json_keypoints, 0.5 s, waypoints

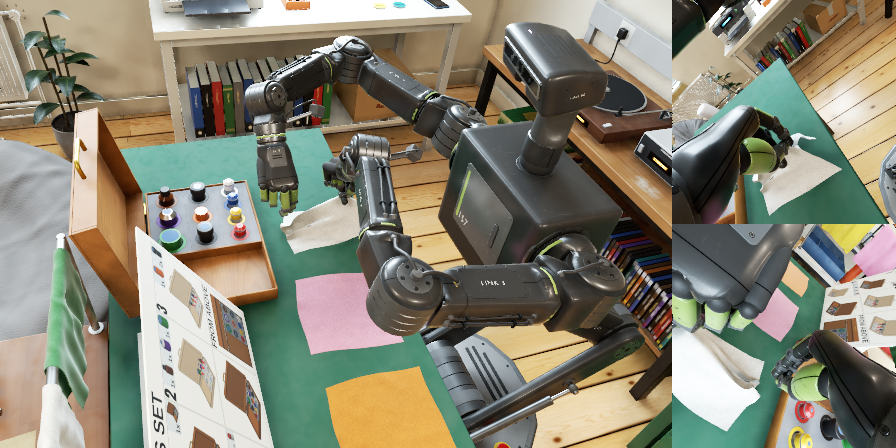R 425 -207 870, -1 1 -100, 1 100 1, 0, tips 14 46 123, 24 52 125, 7 55 126, -10 40 62, -22 40 56. L 291 -197 877, 0 0 -100, 0 100 0, 0, tips 17 -60 117, 24 -64 124, 5 -39 119, -10 -43 56, -22 -42 51. Base. Camera 633 610 1635, -27 -67 -69, -95 30 8
{"right": {"points": [426.2, -208.3, 990.2, 425.0, -217.3, 870.1, 425.1, -197.3, 870.3], "thumb": [14.3, 46.4, 123.3], "index": [24.1, 51.6, 125.5], "middle": [6.5, 54.6, 125.7], "ring": [-9.9, 40.3, 62.2], "little": [-21.6, 39.5, 56.0]}, "left": {"points": [291.2, -197.2, 996.7, 290.8, -187.0, 876.7, 290.8, -207.0, 876.7], "thumb": [17.4, -60.0, 117.3], "index": [23.8, -63.8, 124.4], "middle": [5.0, -38.6, 118.8], "ring": [-10.1, -42.8, 55.9], "little": [-22.3, -41.6, 50.7]}, "base": [0.0, 0.0, 0.000]}

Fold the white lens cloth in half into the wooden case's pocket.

{"right": {"points": [427.4, -210.2, 990.8, 426.1, -226.6, 870.7, 426.5, -191.7, 871.0], "thumb": [14.4, 28.2, 124.4], "index": [25.6, 66.6, 126.9], "middle": [6.4, 66.1, 125.7], "ring": [-9.9, 40.5, 63.4], "little": [-21.2, 40.2, 56.8]}, "left": {"points": [292.9, -196.1, 1006.0, 292.6, -185.8, 886.0, 292.6, -205.9, 886.0], "thumb": [18.2, -71.2, 110.4], "index": [21.9, -52.0, 120.4], "middle": [5.1, -36.2, 117.2], "ring": [-10.3, -43.0, 55.8], "little": [-22.0, -41.6, 50.6]}, "base": [-0.1, -0.1, 0.000]}
